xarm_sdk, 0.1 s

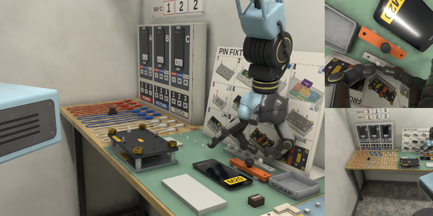R 663 -293 40, 17 3 -98, 2 100 4, 14, tips 0 -20 158, 30 125 157, 0 18 160, -30 124 157. Base. Camera -136 -481 350, 83 51 -23, 52 -85 0
arm.set_servo_cartesian([663.4, -293.3, 39.5, 177.9, 9.7, 178.4])
arm.set_gripper_position(79)
arm.move_thumb(0.0, -19.8, 157.5)
arm.move_index(30.3, 124.5, 156.8)
arm.move_middle(0.0, 17.6, 160.3)
arm.move_ring(-30.3, 124.3, 157.0)
base.move(0.0, 0.0, 0.0)

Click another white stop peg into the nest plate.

arm.set_servo_cartesian([663.5, -293.4, 25.3, 178.0, 9.9, 178.4])
arm.set_gripper_position(83)
arm.move_thumb(0.0, -20.1, 157.6)
arm.move_index(30.3, 124.6, 156.7)
arm.move_middle(0.0, 17.7, 160.2)
arm.move_ring(-30.3, 124.3, 157.1)
